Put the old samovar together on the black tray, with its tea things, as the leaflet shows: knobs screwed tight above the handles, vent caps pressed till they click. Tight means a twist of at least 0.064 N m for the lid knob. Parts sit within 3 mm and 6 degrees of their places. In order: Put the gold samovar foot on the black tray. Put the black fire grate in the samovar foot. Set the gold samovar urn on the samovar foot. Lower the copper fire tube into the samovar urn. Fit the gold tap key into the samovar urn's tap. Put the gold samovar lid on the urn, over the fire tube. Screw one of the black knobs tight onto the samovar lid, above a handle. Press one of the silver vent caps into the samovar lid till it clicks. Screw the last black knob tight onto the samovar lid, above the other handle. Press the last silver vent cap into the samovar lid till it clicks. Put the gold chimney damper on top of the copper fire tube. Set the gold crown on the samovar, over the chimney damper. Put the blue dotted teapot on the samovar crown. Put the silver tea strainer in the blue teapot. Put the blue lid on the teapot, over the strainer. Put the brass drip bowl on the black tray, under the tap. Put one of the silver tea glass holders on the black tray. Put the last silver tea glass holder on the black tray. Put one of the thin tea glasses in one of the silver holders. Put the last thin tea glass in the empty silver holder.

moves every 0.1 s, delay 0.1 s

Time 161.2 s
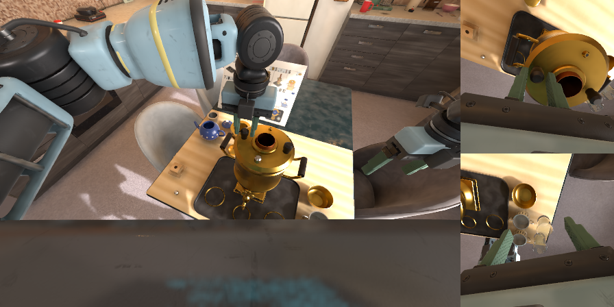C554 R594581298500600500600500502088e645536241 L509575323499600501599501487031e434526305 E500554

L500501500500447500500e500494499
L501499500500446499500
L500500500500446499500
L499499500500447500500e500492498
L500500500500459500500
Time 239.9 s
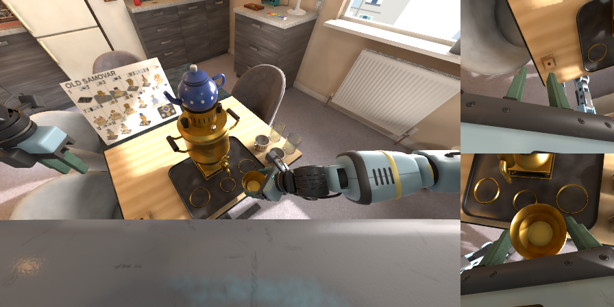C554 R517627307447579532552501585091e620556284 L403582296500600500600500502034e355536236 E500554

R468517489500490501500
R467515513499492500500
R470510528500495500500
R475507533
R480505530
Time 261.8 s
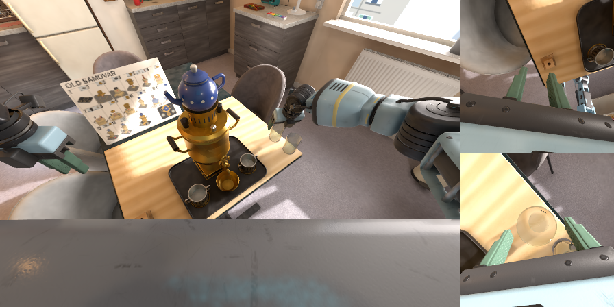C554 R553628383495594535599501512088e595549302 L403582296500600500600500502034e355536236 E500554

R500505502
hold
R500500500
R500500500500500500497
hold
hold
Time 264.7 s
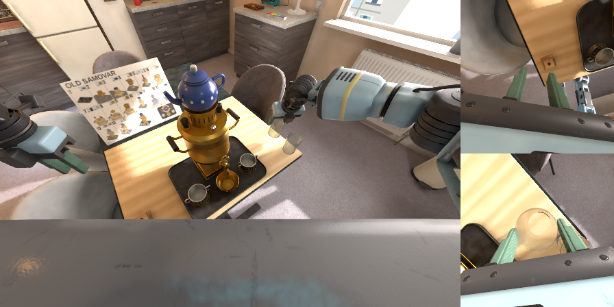C554 R548616378495593535599500512066e597543301 L403582296500600500600500502034e355536236 E500554

R471476470
R470481468499500501500
R469485466
R468489464
R467495464
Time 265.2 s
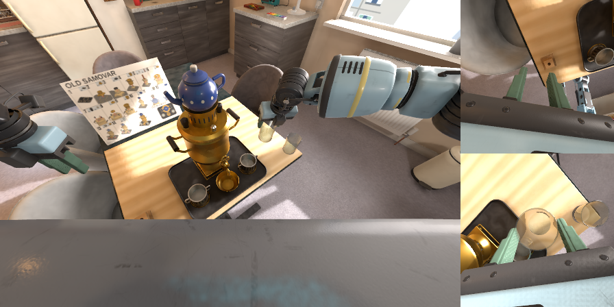C554 R533604359495594534599501512066e599534300 L403582296500600500600500502034e355536236 E500554

R467501465
R469509466
R474516469499500500500e484504507
R483521480e487507506
R493520491
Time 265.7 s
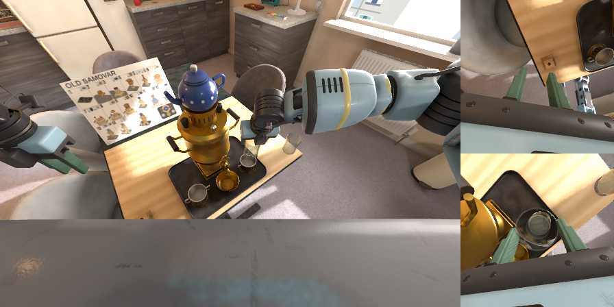C554 R517608341495594534599501512066e592533303 L403582296500600500600500502034e355536236 E500554

R498513497
hold
R500500500
hold
hold
R501503499
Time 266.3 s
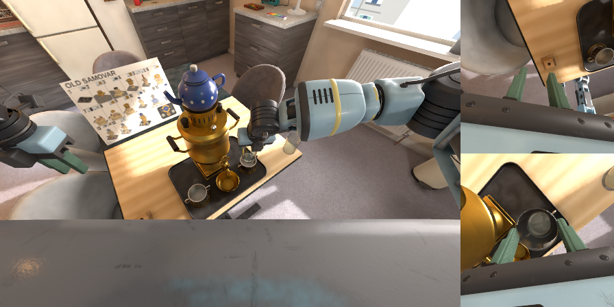C554 R516613340495594534599501512066e590536304 L403582296500600500600500502034e355536236 E500554

R501507498
R500509498
R500510499
R500512500
R500515500
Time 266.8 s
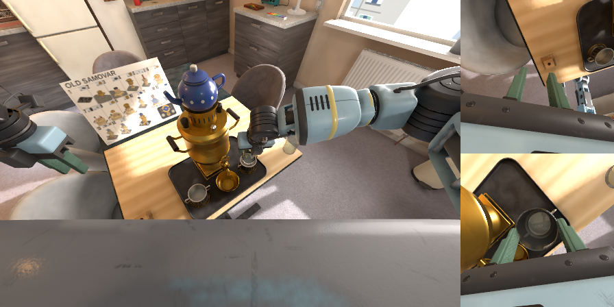C554 R516617339495594533599501512066e590538304 L403582296500600500600500502034e355536236 E500554

R500516500
R500514500
R500510500
R500507500
hold
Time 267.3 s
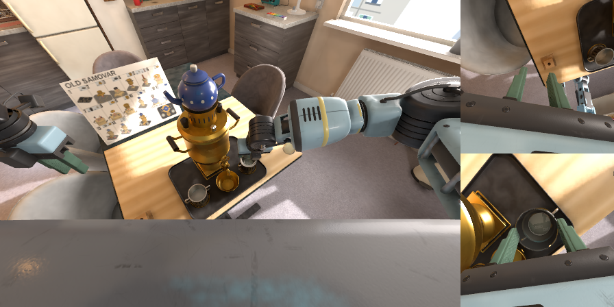C554 R516624339495594533599501512066e589543305 L403582296500600500600500502034e355536236 E500554

hold
hold
R501501500
R501500500500500500516
hold
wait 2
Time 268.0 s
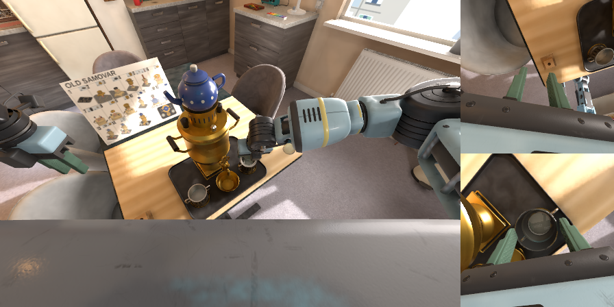C554 R516625339495594534599501512080e589543305 L403582296500600500600500502034e355536236 E500554

hold
hold
R500488496
R502476492
R510467494498502500500
R520465498495504500506
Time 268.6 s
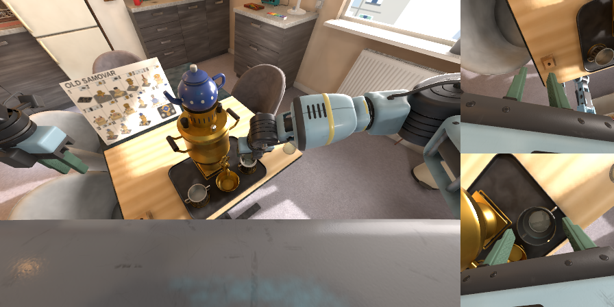C554 R517619337495594534599501512082e590540304 L403582296500600500600500502034e355536236 E500554

R532470507493505500500
R541478516492505500500e524485487
R545487521492505499500
R545493523492506499500
R545501524492506500500
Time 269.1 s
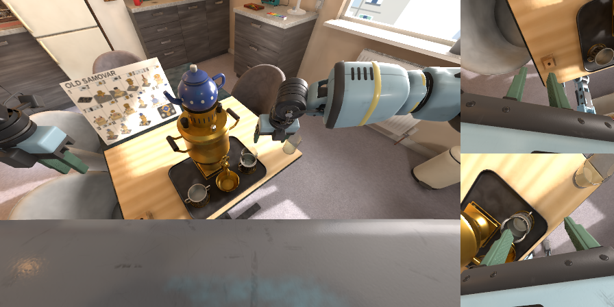C554 R535605343498597523600501503088e603531298 L403582296500600500600500502034e355536236 E500554

R545505525493505500500
R544511525493505500500
R542516525493506501500
R538523523493506501500
R533528520493505500500
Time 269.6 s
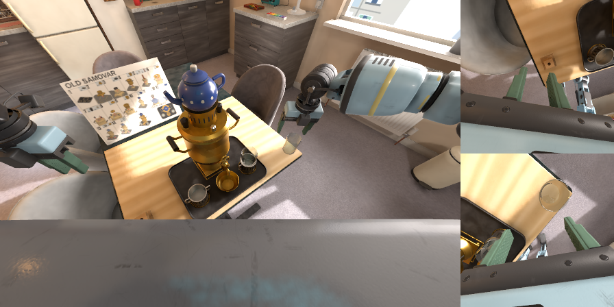C554 R559609357499600508600502492088e608536296 L403582296500600500600500502034e355536236 E500554

R521529513495504500500
R509525506498502500500
R502514502
R500504500500501499500
hold
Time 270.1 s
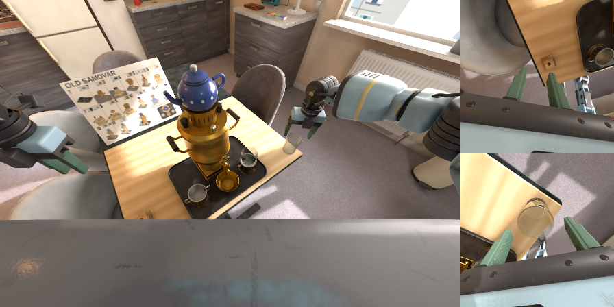C554 R568622364498600500599502487088e604545298 L403582296500600500600500502034e355536236 E500554

R500500500500500500500
hold
hold
R499509500
R498518500
